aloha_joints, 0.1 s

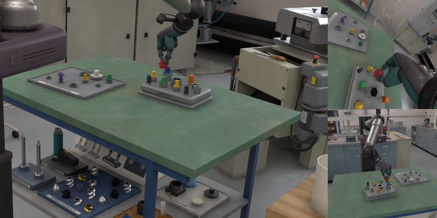R joints 2 79 -37 51 -96 -71 66, 702 -67 126, 2 3 -100, 46 89 4, 4, tips 15 34 124, 16 60 125, 7 45 62, -11 43 56, -22 42 51. Torso joints 877. Base. Camera -863 -917 621, 82 44 -36, 49 -87 7
[0.028, 1.371, -0.642, 0.896, -1.678, -1.243, 1.149, 0.04, 0.015, 0.034, 0.124, 0.016, 0.060, 0.125, 0.007, 0.045, 0.062, -0.011, 0.043, 0.056, -0.022, 0.042, 0.051, 0.877, 0.000, 0.000, 0.000]

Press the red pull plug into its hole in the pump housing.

[0.126, 1.431, -0.657, 0.775, -1.684, -1.279, 1.180, 0.00, 0.017, 0.051, 0.118, 0.018, 0.044, 0.119, 0.007, 0.045, 0.062, -0.011, 0.044, 0.055, -0.022, 0.042, 0.051, 0.877, 0.000, 0.000, 0.000]
